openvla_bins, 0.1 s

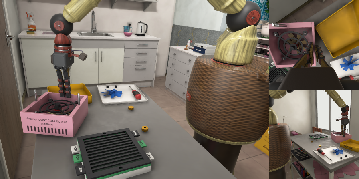R -294 13 819, -7 93 37, 7 -37 93, 7. Camera 434, 7 -92 -37

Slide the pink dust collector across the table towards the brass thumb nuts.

130 129 127 128 122 127 9
